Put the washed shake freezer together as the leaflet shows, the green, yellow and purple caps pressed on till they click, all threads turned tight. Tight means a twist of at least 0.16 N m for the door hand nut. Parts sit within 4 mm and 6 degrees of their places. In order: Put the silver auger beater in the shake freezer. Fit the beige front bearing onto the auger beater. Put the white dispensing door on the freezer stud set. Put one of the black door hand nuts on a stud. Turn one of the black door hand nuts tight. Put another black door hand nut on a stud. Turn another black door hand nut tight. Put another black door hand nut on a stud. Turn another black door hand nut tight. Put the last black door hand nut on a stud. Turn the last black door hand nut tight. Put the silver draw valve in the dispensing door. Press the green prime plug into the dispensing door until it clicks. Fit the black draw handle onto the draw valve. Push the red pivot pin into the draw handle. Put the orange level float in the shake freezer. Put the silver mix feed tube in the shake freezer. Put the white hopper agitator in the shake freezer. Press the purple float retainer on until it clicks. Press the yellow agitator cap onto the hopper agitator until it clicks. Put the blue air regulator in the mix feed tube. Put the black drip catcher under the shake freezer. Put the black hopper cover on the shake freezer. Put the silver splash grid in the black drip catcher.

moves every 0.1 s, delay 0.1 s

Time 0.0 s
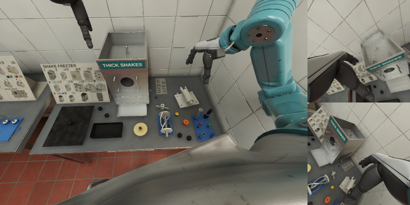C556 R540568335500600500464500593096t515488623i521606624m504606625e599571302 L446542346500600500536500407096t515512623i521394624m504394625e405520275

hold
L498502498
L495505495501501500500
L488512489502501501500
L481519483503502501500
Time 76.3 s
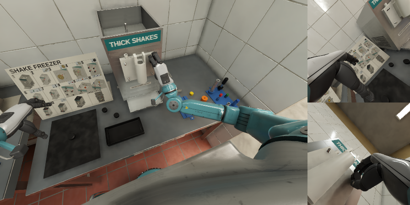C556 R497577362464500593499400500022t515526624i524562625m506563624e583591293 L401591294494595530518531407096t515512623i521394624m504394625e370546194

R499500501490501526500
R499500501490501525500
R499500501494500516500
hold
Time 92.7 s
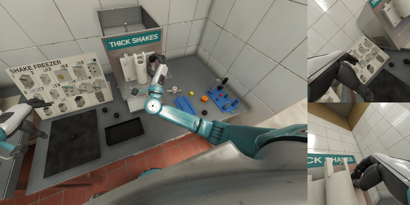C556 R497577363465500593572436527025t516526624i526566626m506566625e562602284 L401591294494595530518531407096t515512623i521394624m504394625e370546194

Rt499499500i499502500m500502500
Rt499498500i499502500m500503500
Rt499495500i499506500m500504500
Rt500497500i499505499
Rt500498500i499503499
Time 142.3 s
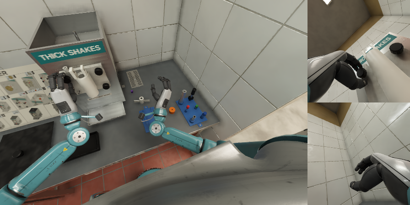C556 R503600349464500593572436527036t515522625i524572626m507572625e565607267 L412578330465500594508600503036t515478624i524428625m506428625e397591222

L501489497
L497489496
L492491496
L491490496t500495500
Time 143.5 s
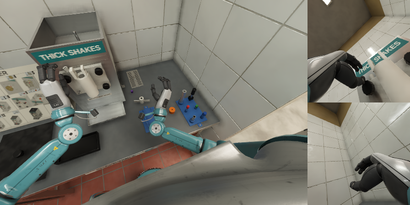C556 R503600349464500593572436527036t515522625i524572626m507572625e565607267 L414567329465500594508600503024t517467622i524429625m506428625e395590222

L505513504t503508502
L501514502t500510502
L497514500t497513503
L492514499t494514503
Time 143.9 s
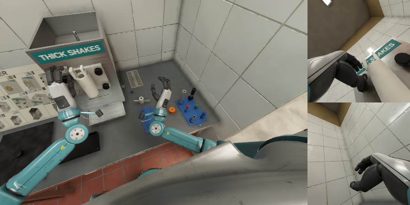C556 R502600349464500593572436527036t515522625i524572626m507572625e565607267 L415572330465499594508600504027t525470623i524429625m506428625e396592223

L488511498t492516503
L486506497t490514501
L485500496t489507500
L489494497t488500499e490492497
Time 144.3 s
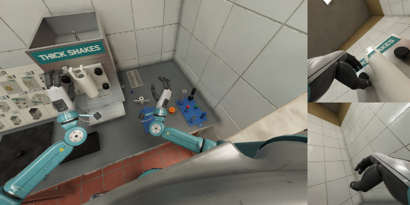C556 R503600349464500593572436527036t515522625i524572626m507572625e565607267 L411573328465500594509600503046t519489625i524429625m506428625e395591220

L493491498t490494499
L499490499t494492499
L502490501t498491499
L506491502t502492500
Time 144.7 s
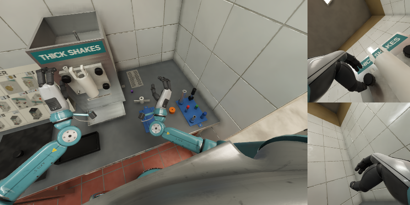C556 R503600349464500593572436527036t515522625i524572626m507572625e565607267 L410569328465500594508600503041t507484624i524429625m506428625e393588220

L510493503t505492500
L512498504t508492500
L513503505t510494500
L512508505t512499501
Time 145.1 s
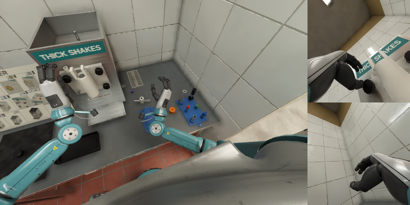C556 R503599349464500593572436527036t515522625i524572626m507572625e565607267 L413567329464499593507600503027t507470622i524429625m506428625e394590223

L509513505t512505502
L503516503t510510503
L498516502t506515503
L493515500t501518504
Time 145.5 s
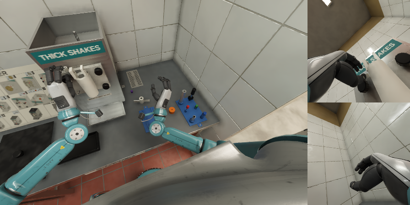C556 R502600349464500593572436527036t515522625i524572626m507572625e565607267 L415572330465500594508600503026t525469623i524429625m506428625e396591223

L488511499t496519503
L486505497t495516502
L486499496t494509500
L489494497t493503500
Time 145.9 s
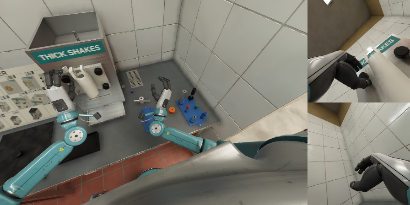C556 R503600349464500593572436527036t515522625i524572626m507572625e565607267 L411573329465500594508600503046t524489625i524429625m506428625e395590221

L492491498t491497500
L497489499t490492500
L501488500t491487499
L506489502t495483499
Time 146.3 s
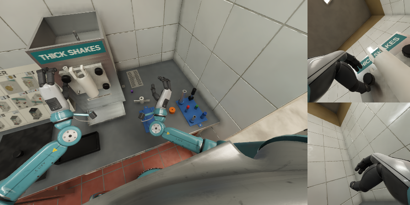C556 R503600349464500593572436527036t515522625i524572626m507572625e566607267 L410570328465501594508600503049t510492625i524429625m506428625e393589220

L510492503t501482499
L513497504t506483499
L514503505t510488499
L512509506t510495500
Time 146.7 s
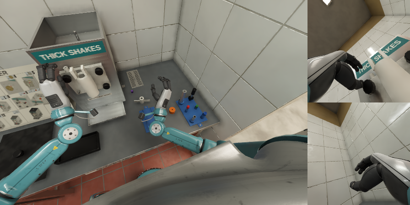C556 R503600349464500593572436527036t515522625i524572626m507572625e565607267 L413567329465499594508600503026t507469622i524429625m506428625e395590223

L508513505t510502501
L503515503t509508503
L498516501t507513503
L493515500t503517504
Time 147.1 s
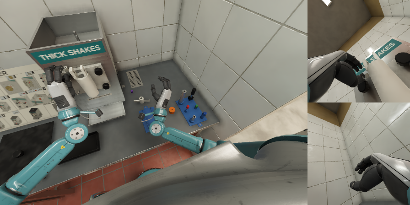C556 R503600349464500593572436527036t515522625i524572626m507572625e565607267 L415571330465499594508600504019t521462621i524429625m506428625e396591223

L489513499t498521504
L486508498t494523504
L484505498t492523504
L487502498t487517502
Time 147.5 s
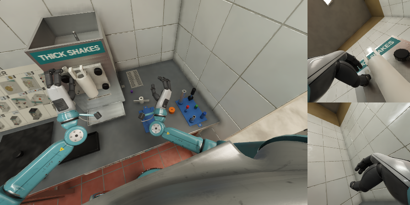C556 R502600349464500593572436527036t515522625i524572626m507572625e565607267 L412573329466500594509600503042t529485625i524429625m506428625e395591221

Lt486506500
Lt488498500
Lt489494499
Lt498489499
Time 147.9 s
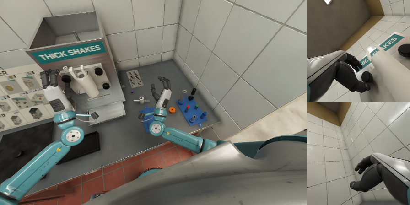C556 R503600349464500593572436527036t515522625i524572626m507572625e565607267 L410573329465500594508600503046t512489625i524429625m506428625e394590221

Lt502490499
L500502500t504492500
Lt504493500
Lt504493500
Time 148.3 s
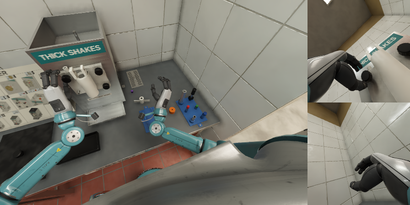C556 R503600349464500593572436527036t515522625i524572626m507572625e565607267 L410574329465500594508600503039t512482625i524429625m506428625e395590220

Lt505493500
hold
Lt505493499
L500497500t505492499
L498493499t506492499
L498488499e494494500
